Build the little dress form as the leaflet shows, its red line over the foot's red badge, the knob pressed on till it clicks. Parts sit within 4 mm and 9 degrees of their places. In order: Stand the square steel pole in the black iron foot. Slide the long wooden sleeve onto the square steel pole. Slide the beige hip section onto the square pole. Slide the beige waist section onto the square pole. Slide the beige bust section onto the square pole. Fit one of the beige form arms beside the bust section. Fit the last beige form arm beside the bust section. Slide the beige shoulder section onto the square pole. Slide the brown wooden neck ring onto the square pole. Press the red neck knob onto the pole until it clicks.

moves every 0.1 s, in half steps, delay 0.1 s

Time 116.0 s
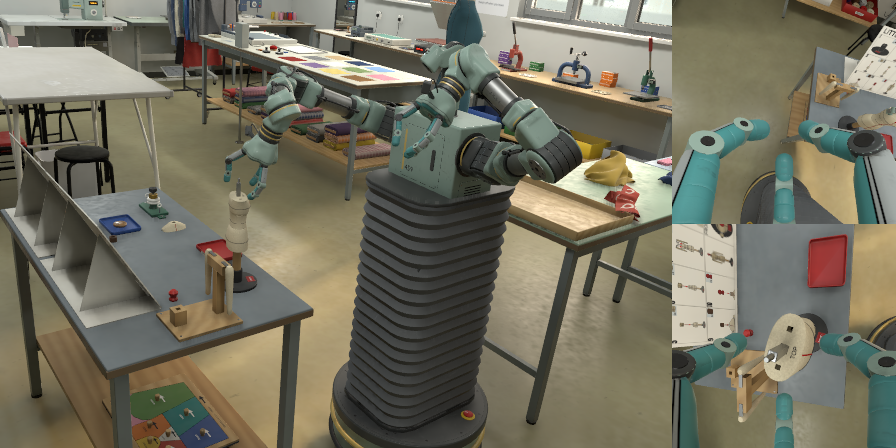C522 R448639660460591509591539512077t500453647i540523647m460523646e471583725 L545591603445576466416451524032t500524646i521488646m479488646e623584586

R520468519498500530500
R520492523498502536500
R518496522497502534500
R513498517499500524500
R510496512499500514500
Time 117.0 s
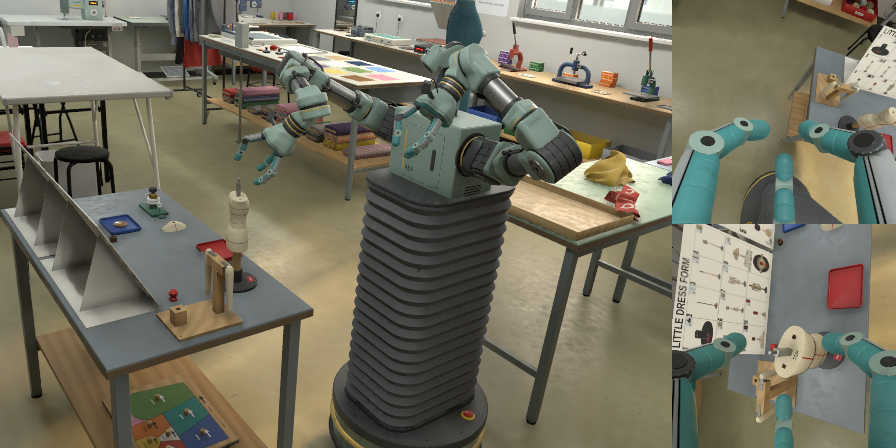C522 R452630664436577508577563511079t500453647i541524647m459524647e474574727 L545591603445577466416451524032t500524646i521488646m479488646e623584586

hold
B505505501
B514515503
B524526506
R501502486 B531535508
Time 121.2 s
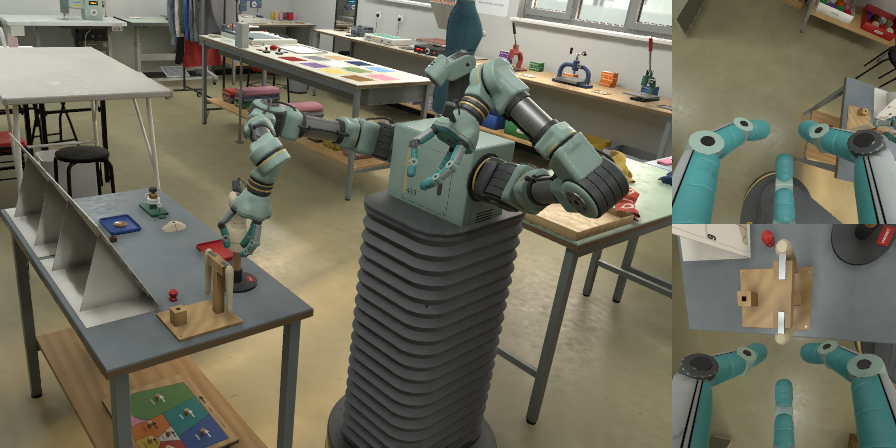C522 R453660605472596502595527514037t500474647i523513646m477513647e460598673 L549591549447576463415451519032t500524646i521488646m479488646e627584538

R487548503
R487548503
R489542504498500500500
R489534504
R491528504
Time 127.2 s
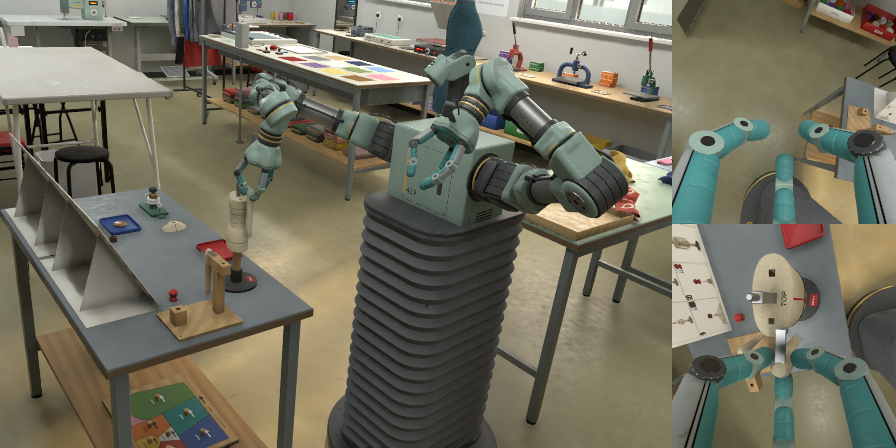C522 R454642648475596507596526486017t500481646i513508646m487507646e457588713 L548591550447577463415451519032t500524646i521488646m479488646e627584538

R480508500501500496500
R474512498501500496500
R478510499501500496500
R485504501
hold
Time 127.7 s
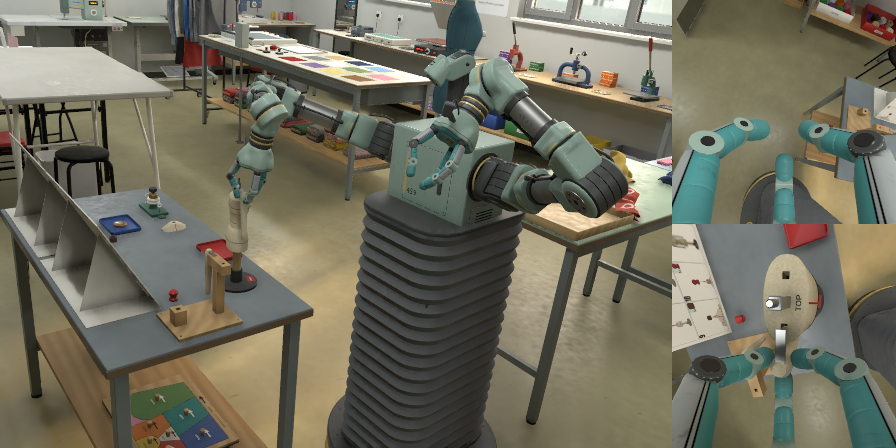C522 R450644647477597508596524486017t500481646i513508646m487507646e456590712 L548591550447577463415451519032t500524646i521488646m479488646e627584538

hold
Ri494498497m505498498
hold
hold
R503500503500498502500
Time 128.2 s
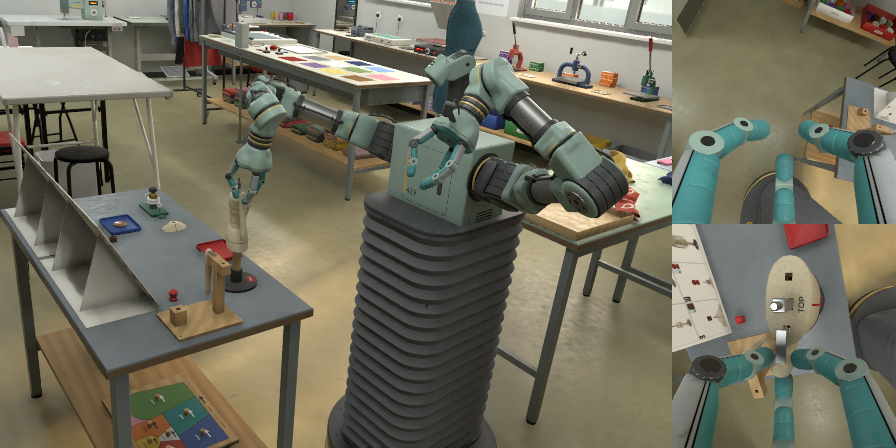C522 R449645647478597508596523487017t500481646i513508646m486508646e456590713 L548591550447576463415451519032t500524646i521488646m479488646e627584538

R503504503
R503506503
R502506500
R502506500
R502506500
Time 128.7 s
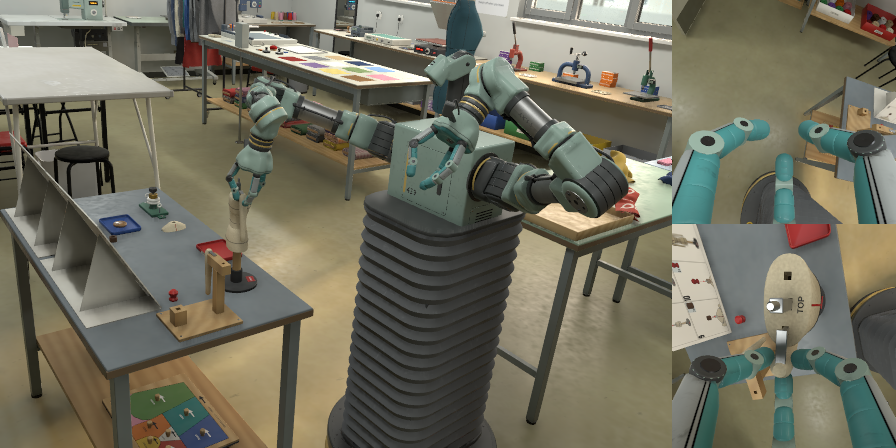C522 R449646647477597508596524487017t500481646i513508646m486508646e456591713 L548591550447576463415451519032t500524646i521488646m479488646e627584538

hold
hold
R502498502
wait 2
R502500502496500499500
R501502504495500497500
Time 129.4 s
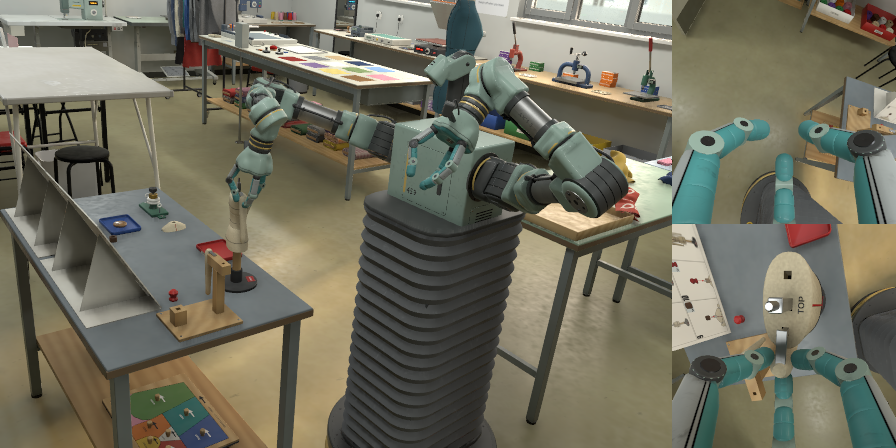C522 R449647647477597508596524487017t500481646i513508645m486508646e456591713 L548591550447577463415451519032t500524646i521488646m479488646e627584538

R501506504493500496500
R502510502
R502512502496500499500
R502512502
R502508502498500500500
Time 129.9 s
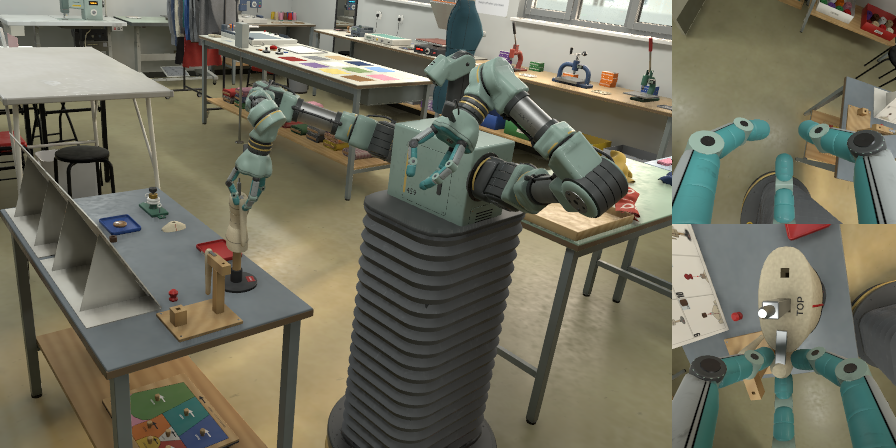C522 R449650647479598504597522486017t500481646i513508645m486508646e455594715 L548591550447576463415451519032t500524646i521488646m479488646e627584538

hold
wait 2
Rt500502499i496498498m505498498
Rt500501499i499499499m502499499
Rt500499500i501500500m499500500
Rt500498500i502501500m498501500
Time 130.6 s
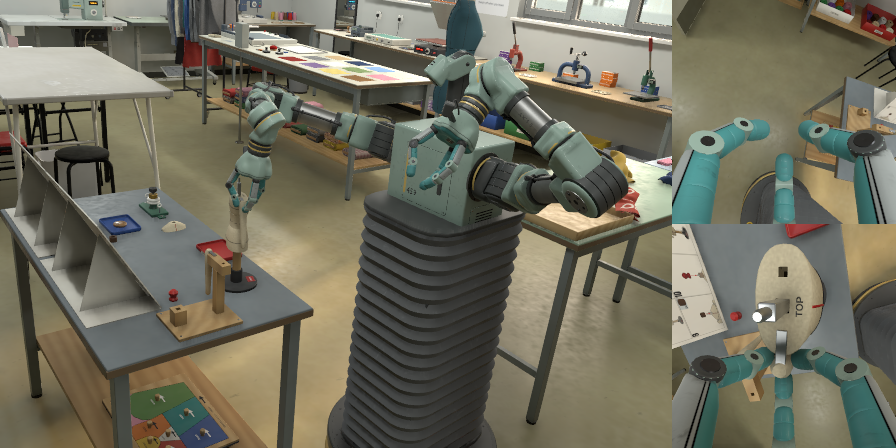C522 R449651648479598503597521486018t500481646i513509646m486508646e455595716 L548591550447577463415451519032t500524646i521488646m479488646e627584538

Rt500497500i502502500m497502500
Rt500496500i503502500m496502500
Rt500495500i507504500m493504500
Rt500496501i506503501m494504500
Ri505502501
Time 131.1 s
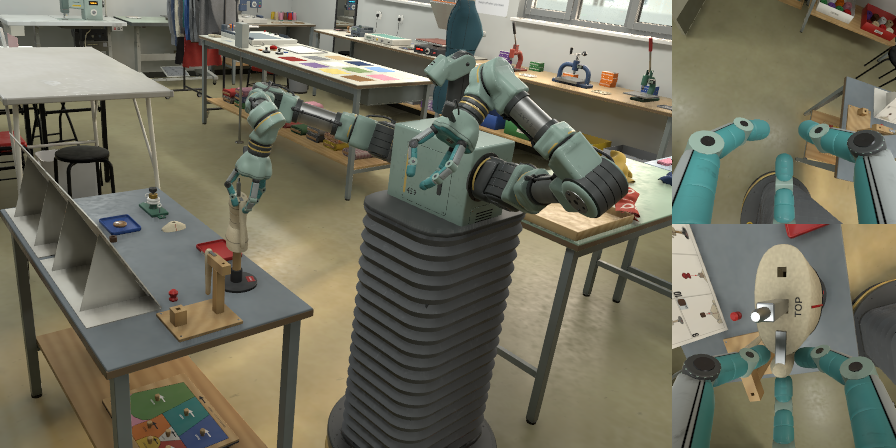C522 R449651648479598503597521486028t500476646i517511646m482510646e455595716 L548591550447577463415451519032t500524646i521488646m479488646e627584538

Ri503501501
hold
hold
R502478500
R504454501
R506428501
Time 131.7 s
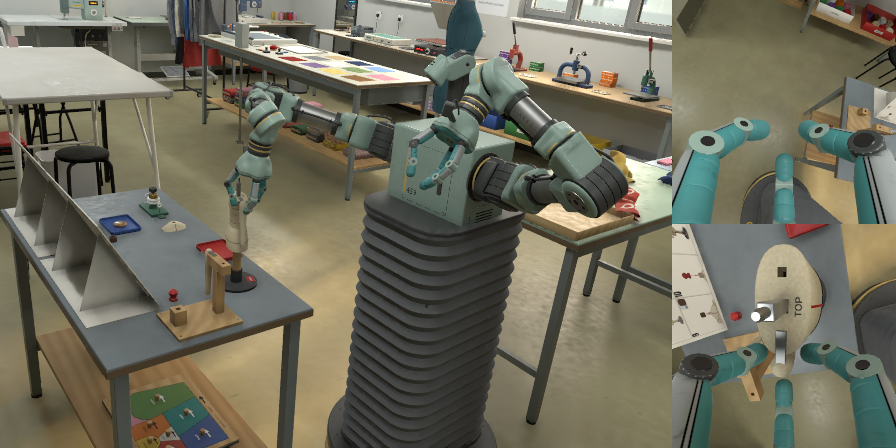C522 R450650648479598503597521486036t500474647i523513647m477513646e455595716 L548591550447577463415451519032t500524646i521488646m479488646e627584538

R508414502
R511408498500496500500
R509414496502488502500
R506446489503476503500
R503480486505464505500
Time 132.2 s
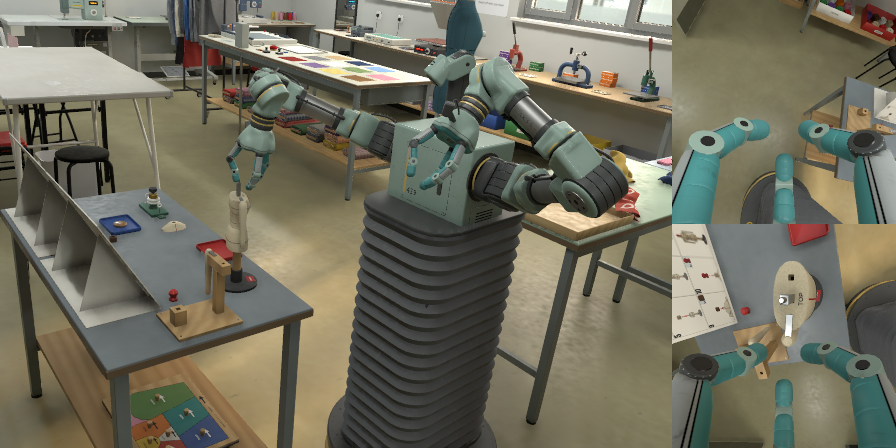C522 R451632647478598502597522489036t500474647i523513647m477513646e458584715 L548591550447576463415451519032t500524646i521488646m479488646e627584538

R502504482505458505500
R502508482505456505500
R502508482505456505500
R504508482505456505500
R504508482505456507500
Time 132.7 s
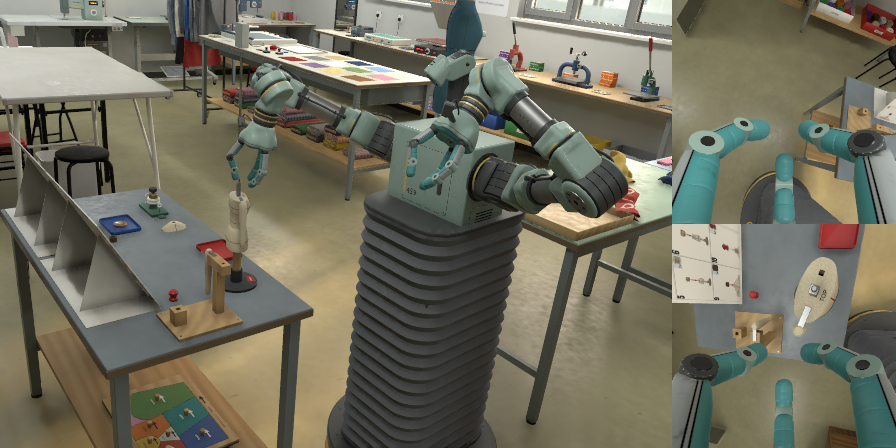C522 R451630642474597499594525521036t500474647i523513647m477513646e459582713 L548591549447577463415451519032t500524646i521488646m479488646e627584538

R502508482505456507500
R501508484505456507500
R501508484505456505500
R502506482505456505500
R502506482505456505500
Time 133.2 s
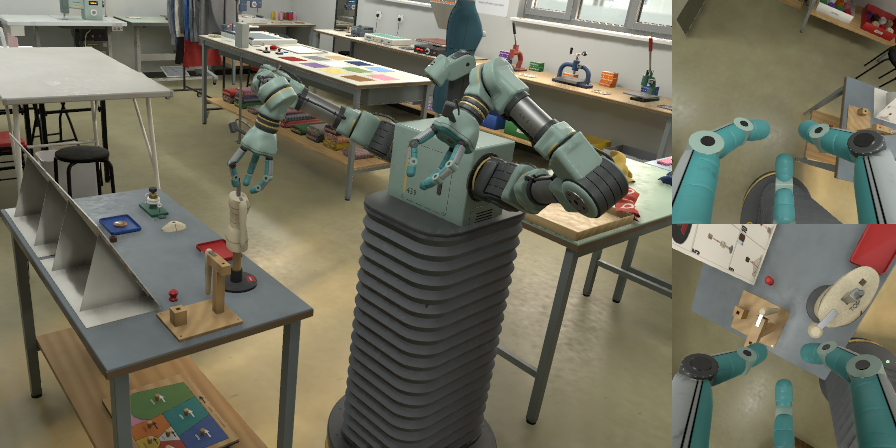C522 R451633638471595493579528554036t500474647i523513647m477513646e459582711 L548591550447576463415451519032t500524646i521488646m479488646e627584538

R502508482505456505500
R501508484505456505500
R502508482505456505500
R502508482505456505500
R502508482505456505500
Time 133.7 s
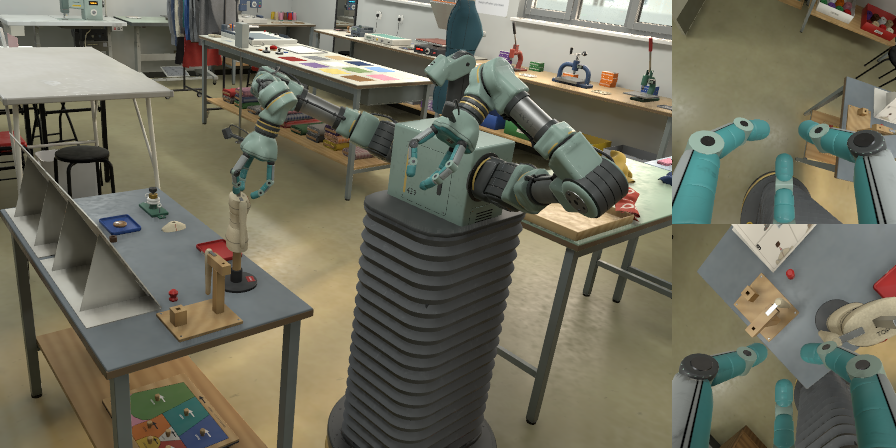C522 R451635633470595487554528579036t500474647i523513647m477513646e458583710 L548591550447577463415451519032t500524646i521488646m479488646e627584538

R501506484505456507500
R501506484505456507500
R501506484505456505500
R502508482505456505500
R500508482505456505500
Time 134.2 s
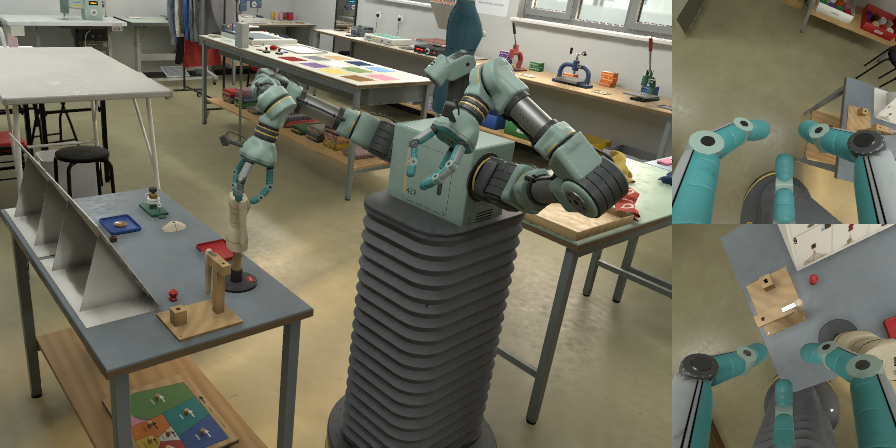C522 R451637629471594481525526593036t500474647i523513647m477513646e458584709 L548591550447577463415451519032t500524646i521488646m479488646e627584538

R502508482505456505500
R502506482505456505500
R502506482505456505500
R500506484505456505500
R500508484503456505500
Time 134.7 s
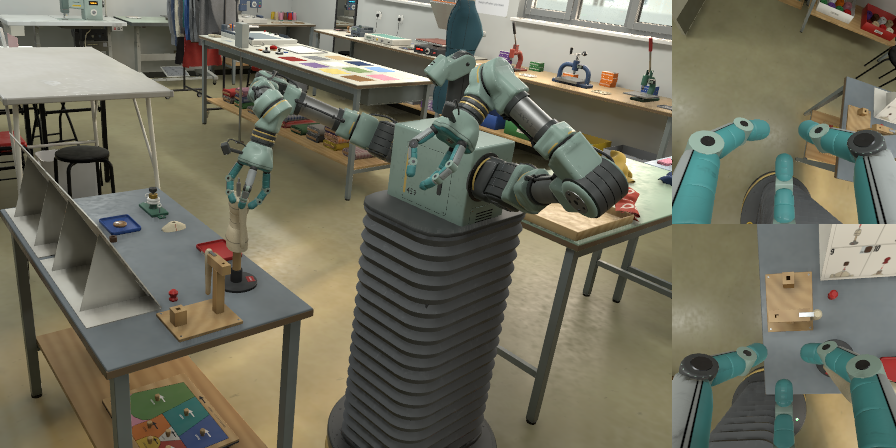C522 R451639623476594475486522597036t500474647i523513647m477513646e457586708 L548591550447577463415451519032t500524646i521488646m479488646e627584538

R500508482503456507500
R502508482505456505500
R502506482505456505500
R502506482505456505500
R502506482505456507500
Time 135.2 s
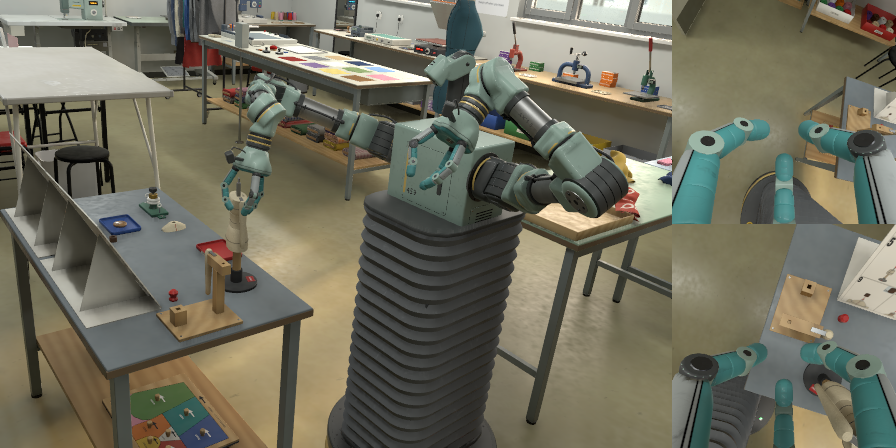C522 R451642619481594472455517588036t500474647i523513647m477513646e457587706 L548591550447576463415451519032t500524646i521488646m479488646e627584538

R500506482505456507500
R500508482505456505500
R500508484505456505500
R502508482505456505500
R502506482505456505500
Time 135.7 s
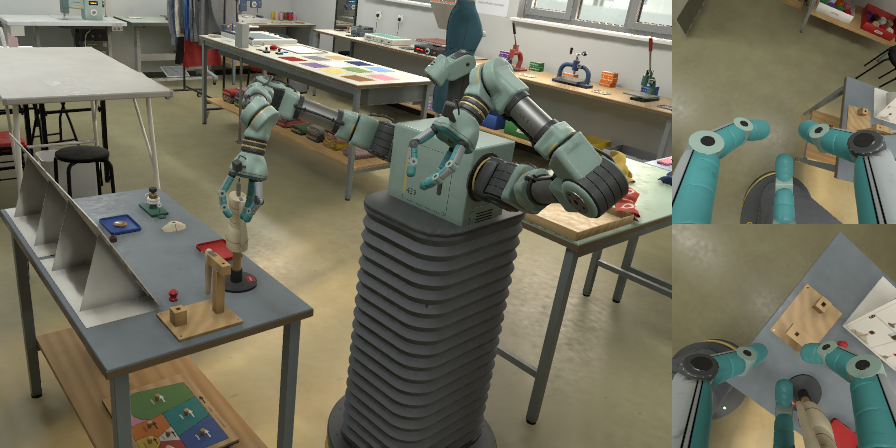C522 R452644614488595470424511564036t500474647i523513647m477513646e456589702 L548591550447576463415451519032t500524646i521488646m479488646e627584538

R502506482505456505500
R500506482505456505500
R500508482505458507500
R501508484505460505500
R501506486503464505500
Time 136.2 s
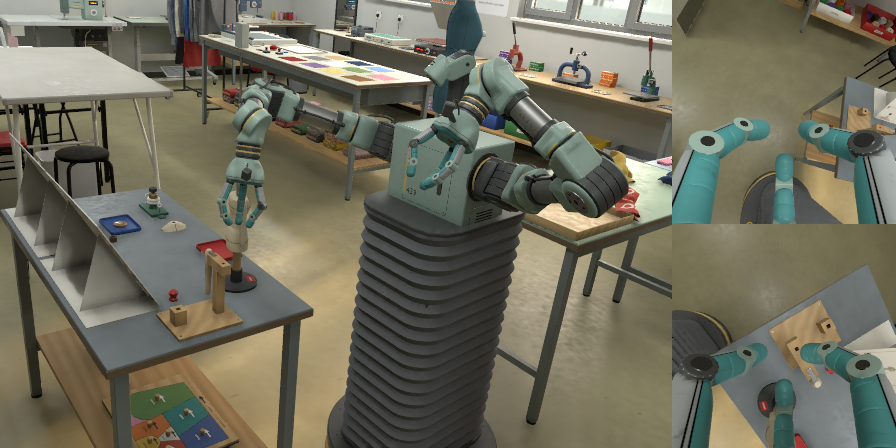C522 R452646609494595471406505534036t500474647i523513647m477513646e456589697 L548591549447576463415451519032t500524646i521488646m479488646e627584538

R501502488503472505500
R502500492502480502500
hold
R502498502500496500500
hold
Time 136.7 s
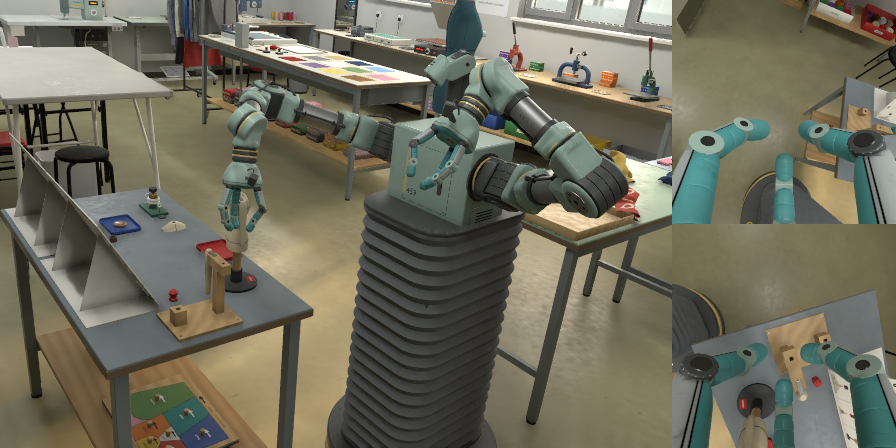C522 R452648606498596472401501513036t500474647i523513647m477513646e457590694 L548591549447577463415451519032t500524646i521488646m479488646e627584538

hold
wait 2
B499494503
B497483509
B494471515
B492460521
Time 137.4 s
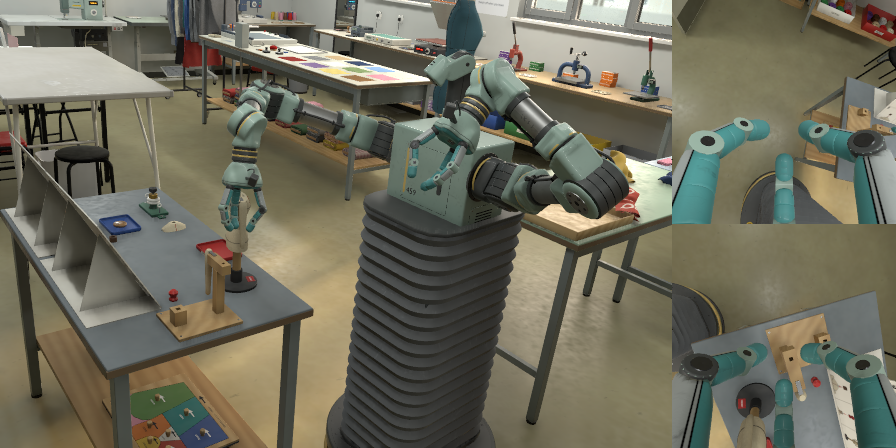C522 R452648606498596473401501512036t500474647i523513647m477513646e455590695 L549592550448577463415450518032t500524646i521488646m479488646e627584541

B491450526
B490443530
B489438532
B489435534
B489434535
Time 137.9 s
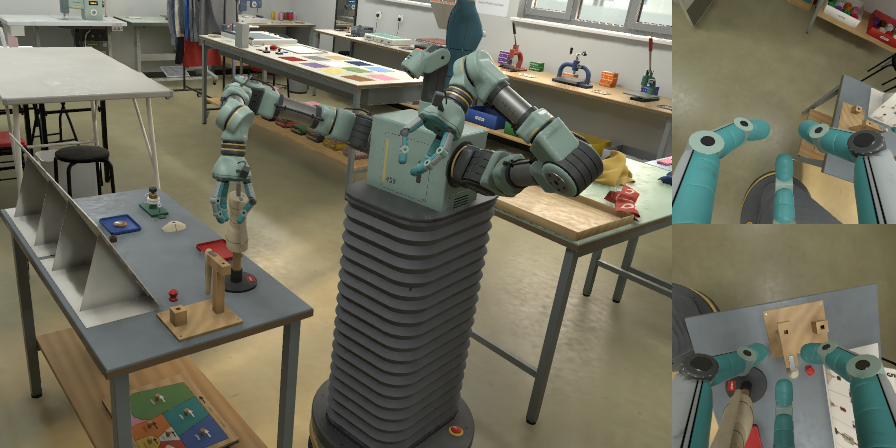C522 R443647618501596472400501503036t500474647i523513647m477513646e439590705 L546591572452576457413451510032t500524646i521488646m479488646e625584568

B489436534
B490440531
B491446528
R502498498 B492455524
B493465518
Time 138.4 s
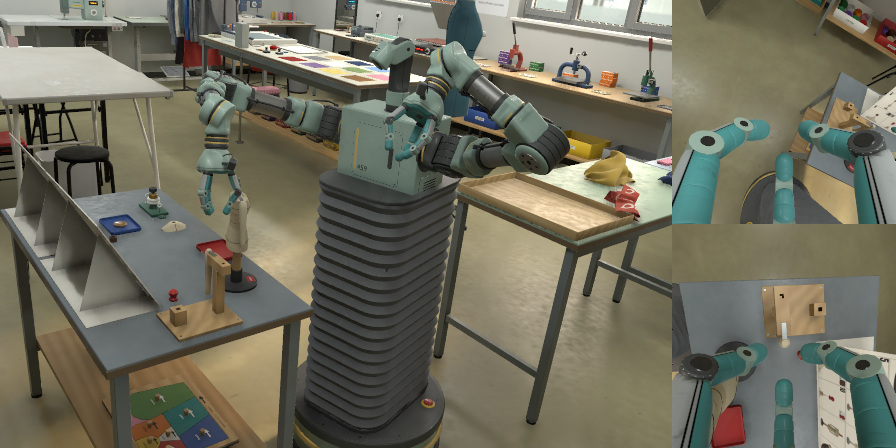C522 R433647630504596472400501491036t500474647i523513647m477513646e418590715 L540591596457576452413451500032t500524646i521488646m479488646e620584601

B495477512
B498489506
hold
hold
hold
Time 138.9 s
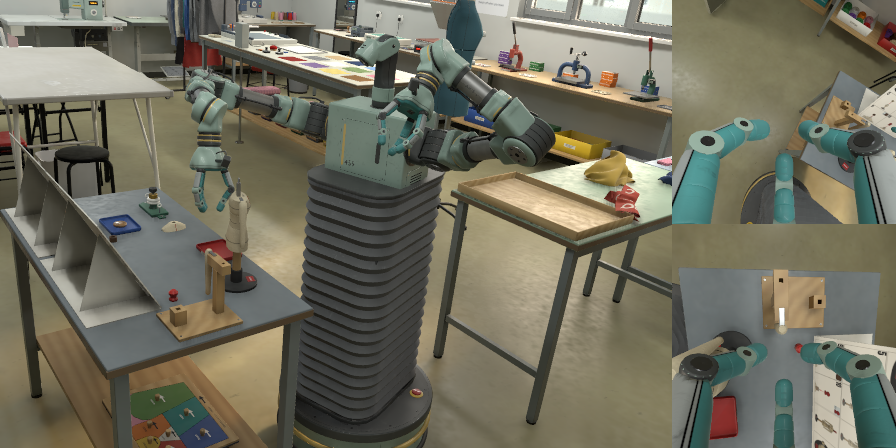C522 R429648633505596472401501487036t500474647i523513647m477513646e412590717 L538591603459576450413451496032t500524646i521488646m479488646e617585612

hold
hold
hold
hold
hold
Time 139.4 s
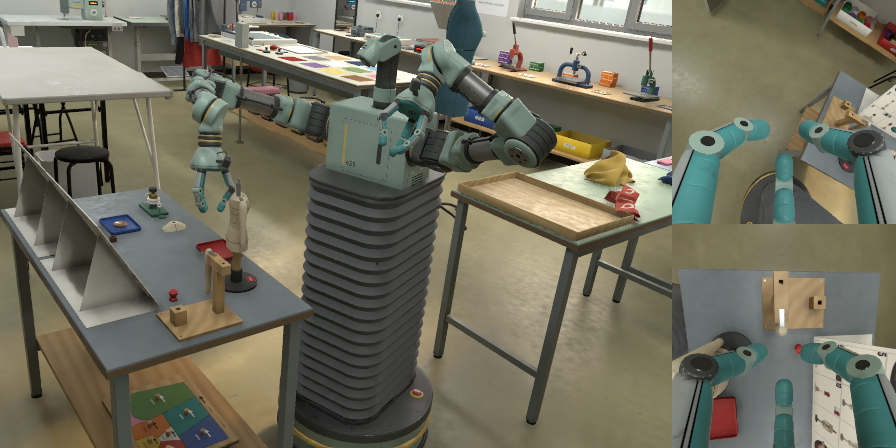C522 R429648632505596472401501487036t500474647i523513647m477513646e411590718 L538591603459576450413451496032t500524646i521488646m479488646e617584612

R502516500
R502534500
R500552500
R500554498
R500546498
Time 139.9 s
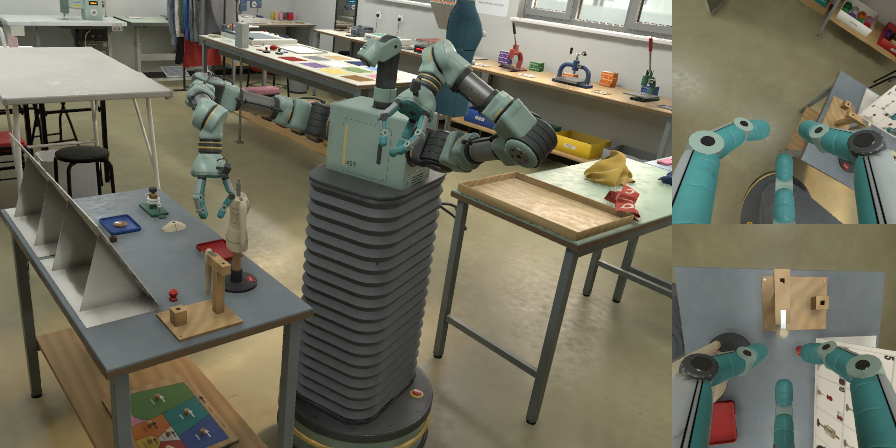C522 R430653632505596472401501487036t500474647i523513647m477513646e411593717 L538591603459576450413451496032t500524646i521488646m479488646e617584612

R502530500
R502514502
R502504502
hold
R500498502
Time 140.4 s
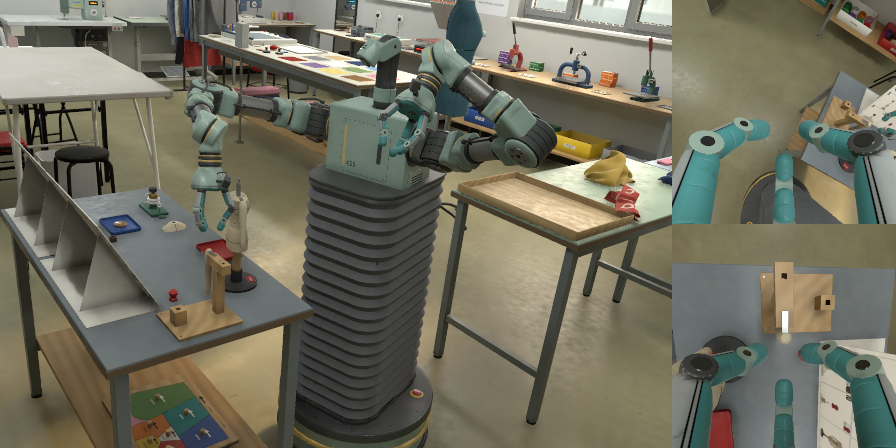C522 R430660631505596472401501487036t500474647i523513647m477513646e410597716 L538591603459577450413451496032t500524646i521488646m479488646e617584612

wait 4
R499496504
hold
hold
hold
R502510498
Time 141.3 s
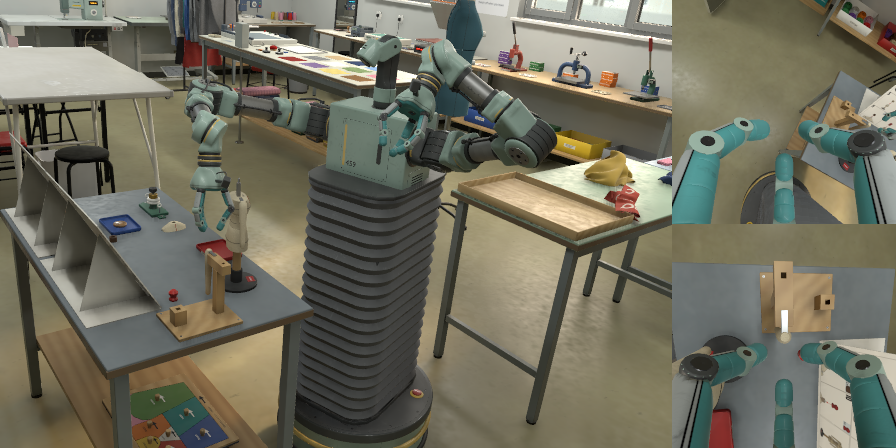C522 R429660631505596472401501487036t500474647i523513647m477513646e410597716 L538591603459576450413451496032t500524646i521488646m479488646e617584612

R503526495
R502542490
R502550490
R502548490
R502542490
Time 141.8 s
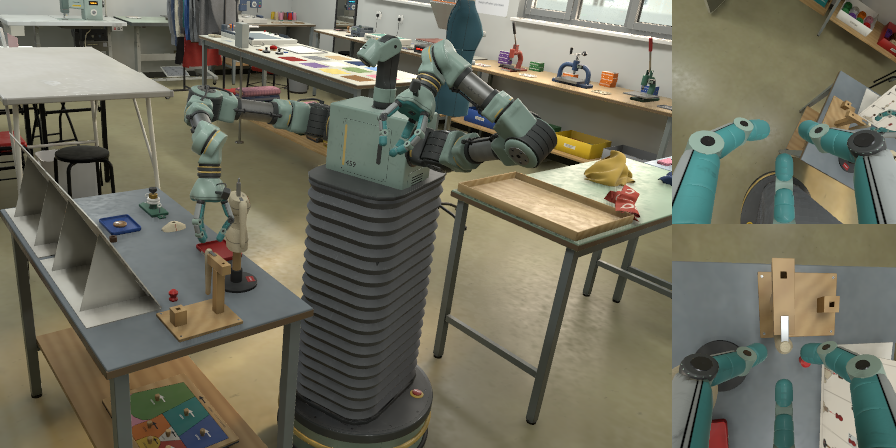C522 R430668629505596473401501487036t500474647i523513647m477513646e410601714 L538591603459577450413451496032t500524646i521488646m479488646e617584612

R502532492
R503528495
R503522497
R503518497
R500508498
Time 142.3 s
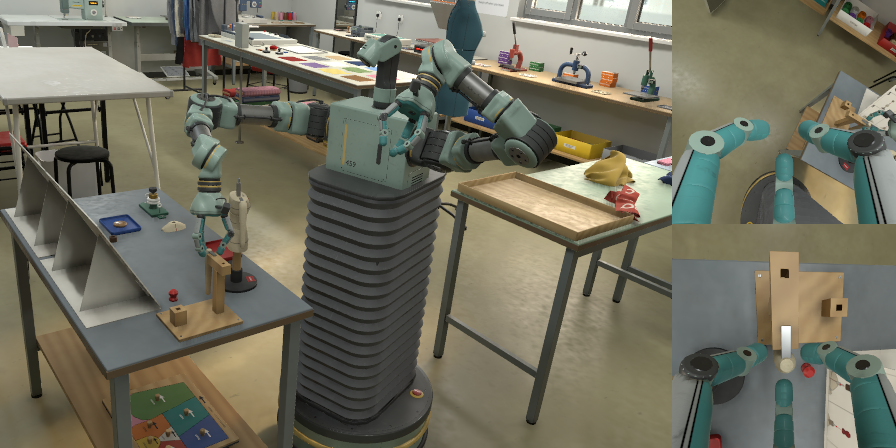C522 R430676627505596473401501487036t500474647i523513647m477513646e411606711 L538591603459577450413451496032t500524646i521488646m479488646e617584612

hold
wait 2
Rt500505500i496497500m504498500
hold
Rt500505500i495497500m504498500
Rt500505500i495497500m504498500
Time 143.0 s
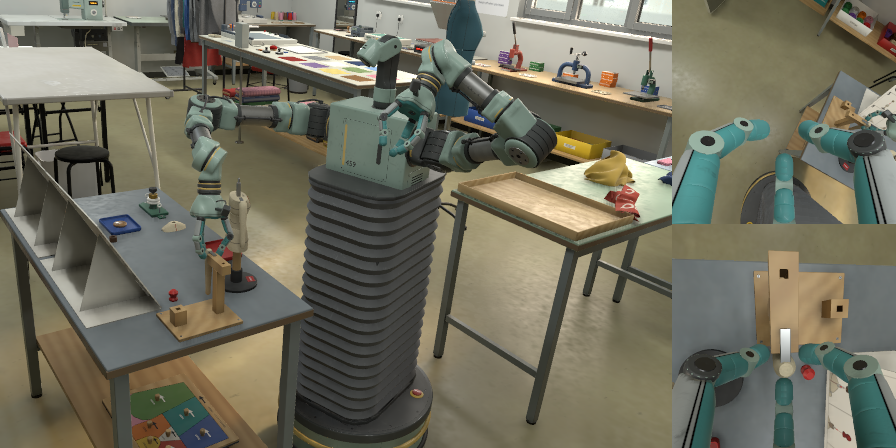C522 R430677627505596472401501487032t500476647i521512647m479512646e411607711 L538591603459576450413451496032t500524646i521488646m479488646e617584612

Rt500505500i495497500m504498500
Rt500506500i495497500m504498500
Rt500506500i495497500m504497500
Rt500501499i499499499m504497500
Rt500500499m504497500
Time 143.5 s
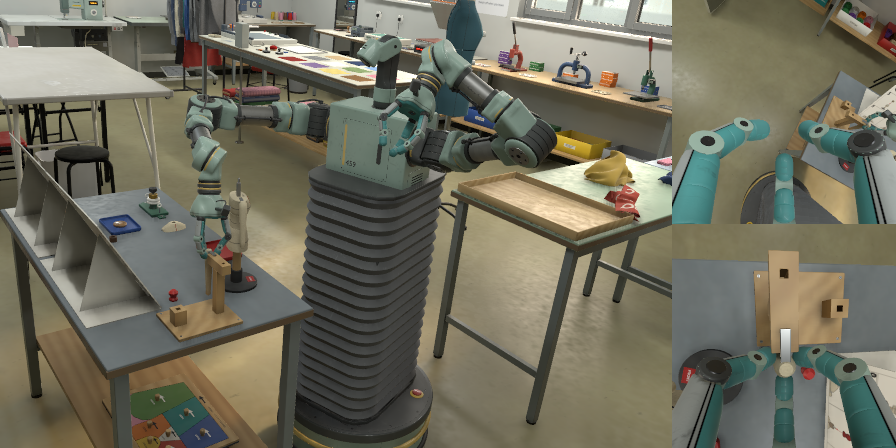C522 R430677627505596472401501487019t500483648i515509648m485509647e411607711 L538591603459576450413451496032t500524646i521488646m479488646e617584612

Rt500506498i494496497m504498498
Rt500510497i489494496m507496496
Rt500509497i490494496m506497496
hold
hold
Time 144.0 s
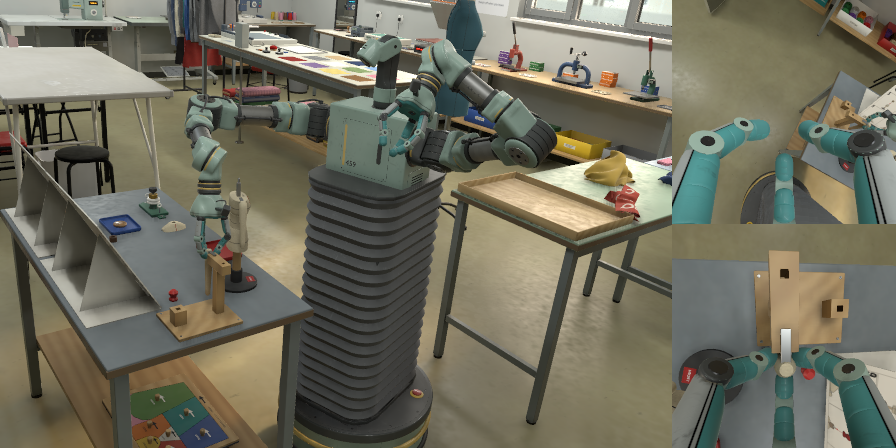C522 R430677627505596472401501487016t500484647i514509647m486508647e411607711 L538591603459577450413451496032t500524646i521488646m479488646e617584612

R500492502497500497500t500507497m506496497
R499484504493500494500
R499470504
R501454504t500508496i490493495m508495496
R496440509i491494495m507496496
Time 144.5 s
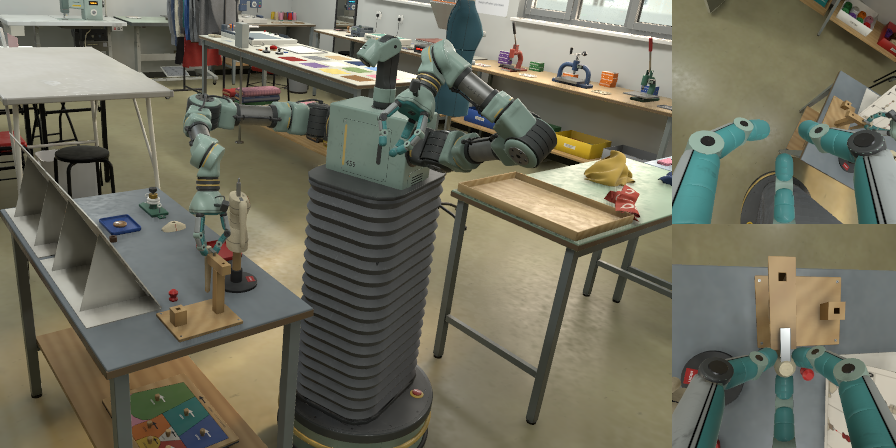C522 R430675627507595470401503487017t500484647i514509647m486508646e410607713 L538591603459577450413451496032t500524646i521488646m479488646e617584612

R488432518502502502500t500507497m506496497
R470436536503504503500
R451442555503506503500i492494496
R434452576504510501500
R427458591504512501500
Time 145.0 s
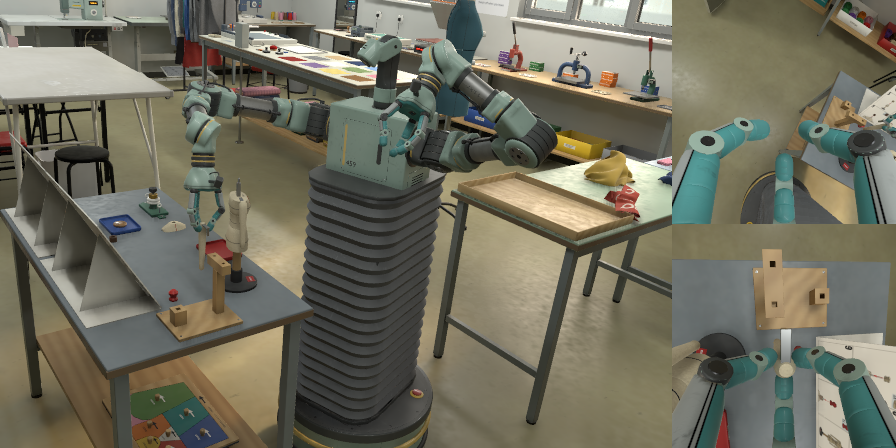C522 R424660634505596471401502489016t500484647i514509647m486508646e409599719 L538591602459576450413451496032t500524646i521488646m479488646e617584612

R431456600502512500500
R444452605502512500500
R471444606502514502500
R497440606503514503500
R536442598504514501500t500508496i491493495m508496496
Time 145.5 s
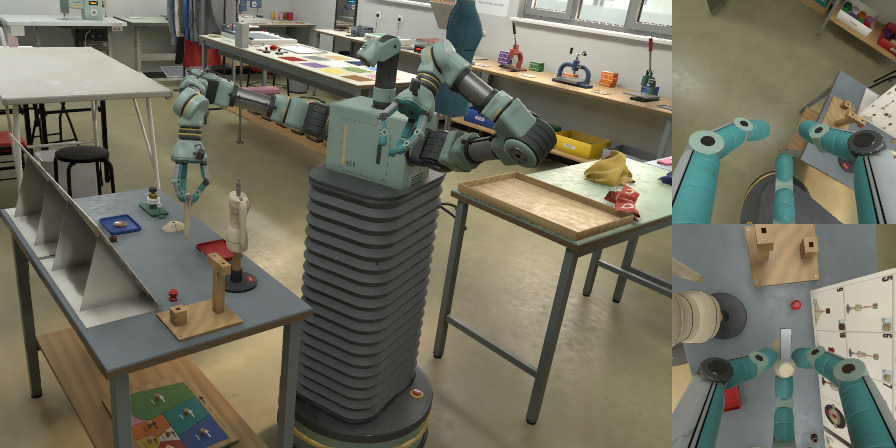C522 R411649657501596472400501500016t500484647i514509647m486508646e404594742 L538591603459577450413451496032t500524646i521488646m479488646e617584612

R569452587504512501500t500509496i490492495m509495496
R600468567502512500500i490492494m510495495
R614482551502512500500t500509496
R613494535502512500500e508476483
R603502525504512501500
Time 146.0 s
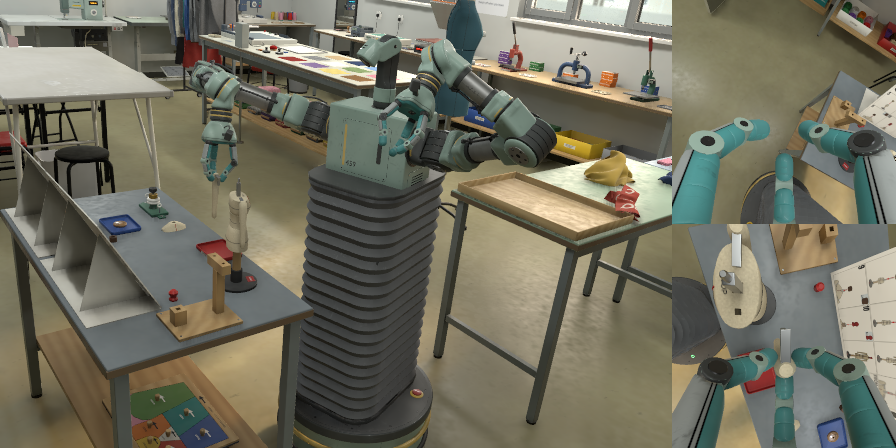C522 R429641674497596473401500510016t500484647i514509647m486508646e405590756 L538591603459576450413451496032t500524646i521488646m479488646e617584612

R579506515
R551504509502506498500t500507497i493494496m506496497
R525502506500502498500i492493496m507496497
Rm506496497
hold
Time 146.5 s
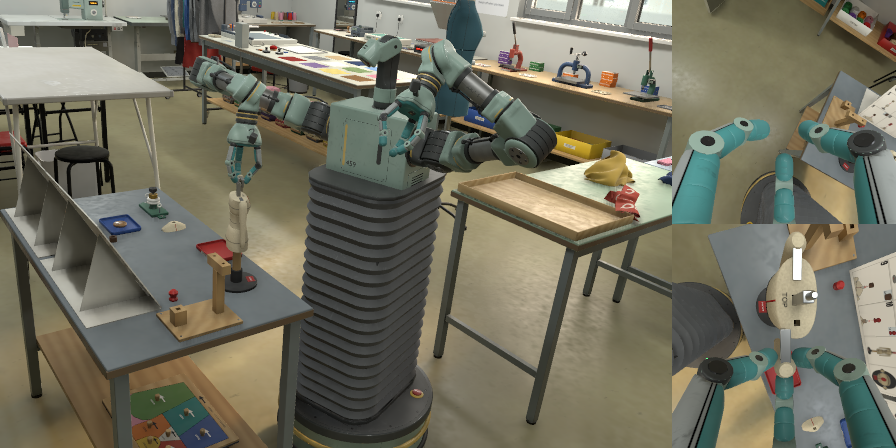C522 R443642677496597475401500515016t500484647i514509647m486508646e406586750 L538591603459577450413451496032t500524646i521488646m479488646e617584612

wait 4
R502498500
hold
hold
R493500494502500500500
R484504488504500501500
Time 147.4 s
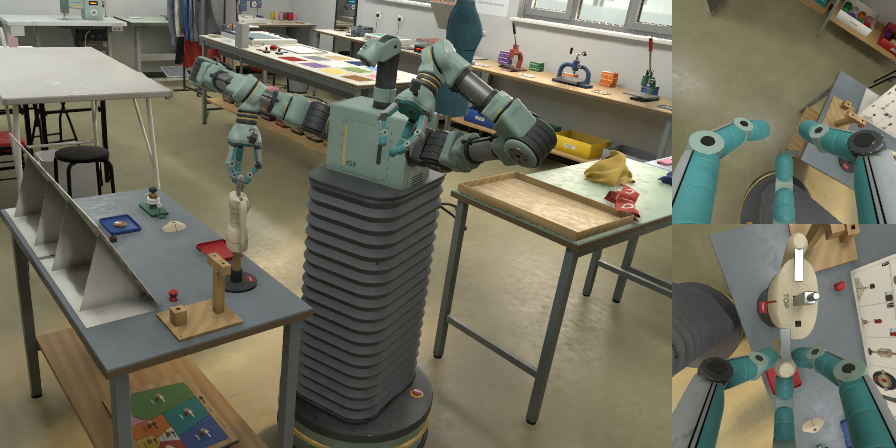C522 R443643677496597475401500515016t500484647i514509647m486508646e406586750 L538591603459576450413451496032t500524646i521488646m479488646e617584612

R481508484504500499500
R483508486504500499500
R489504494
hold
hold
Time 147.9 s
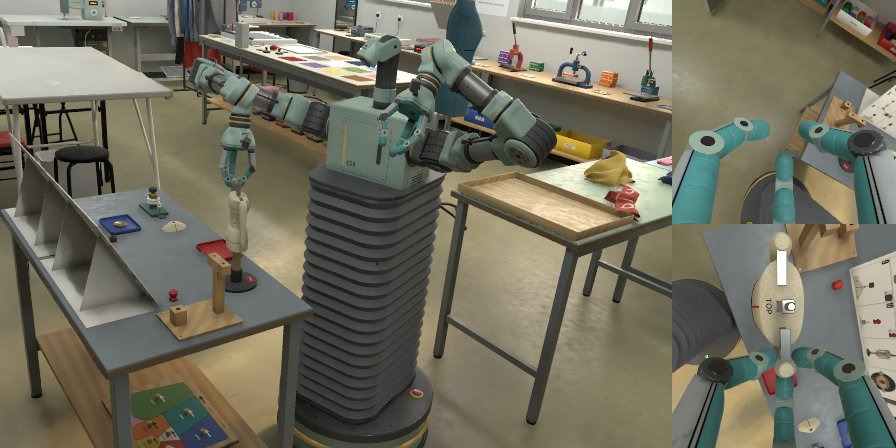C522 R439644673497597478401500515016t500484647i514509647m486508646e406587747 L538591603459577450413451496032t500524646i521488646m479488646e617584612

hold
hold
R502502502498498500500
R502506502
R502510502
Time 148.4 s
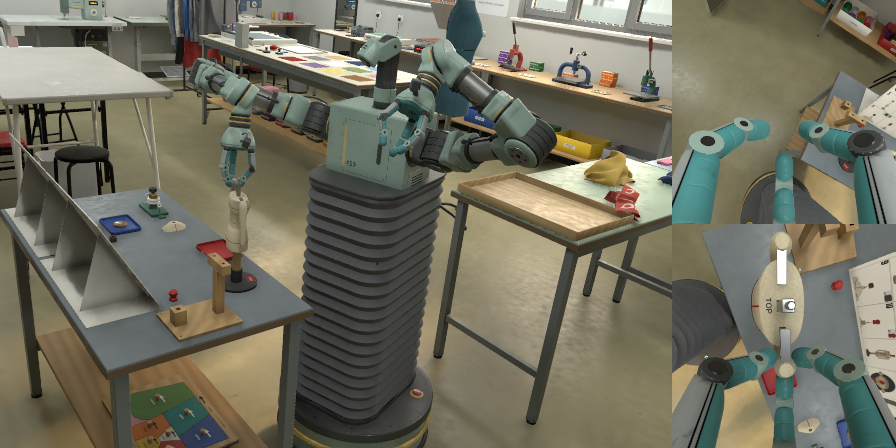C522 R439645674497597477401500514016t500484647i514509647m486508646e406587748 L538591603459576450413451496032t500524646i521488646m479488646e617584612

R502510502
hold
hold
hold
R500500500502500500500
R500502500506500501500
